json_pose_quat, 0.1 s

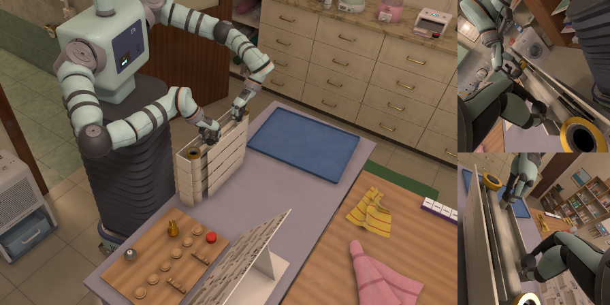R 452 -150 1099, -1 -1 -100, 94 33 -1, 12, tips 12 21 104, 13 56 105, 5 36 55. L 496 13 1100, 0 1 -100, 31 95 1, 11, tips 12 -23 104, 13 -58 106, 6 -37 55. Base. Camera 821 -1034 1968, -23 68 -69, 93 36 4
{"right": {"position": [0.452, -0.150, 1.099], "rotation": [0.002, -0.580, -0.815, 0.006], "gripper": 0.012, "thumb": [0.012, 0.021, 0.104], "index": [0.013, 0.056, 0.105], "middle": [0.005, 0.036, 0.055]}, "left": {"position": [0.496, 0.013, 1.100], "rotation": [0.000, 0.157, 0.988, 0.003], "gripper": 0.011, "thumb": [0.012, -0.023, 0.104], "index": [0.013, -0.058, 0.106], "middle": [0.006, -0.037, 0.055]}, "base": [0.000, 0.000, 0.000]}

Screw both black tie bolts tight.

{"right": {"position": [0.452, -0.150, 1.100], "rotation": [-0.001, -0.751, -0.660, 0.002], "gripper": 0.000, "thumb": [0.014, 0.032, 0.102], "index": [0.015, 0.046, 0.102], "middle": [0.005, 0.036, 0.054]}, "left": {"position": [0.496, 0.012, 1.100], "rotation": [0.000, 0.379, 0.925, 0.003], "gripper": 0.000, "thumb": [0.013, -0.033, 0.102], "index": [0.015, -0.045, 0.103], "middle": [0.006, -0.037, 0.054]}}
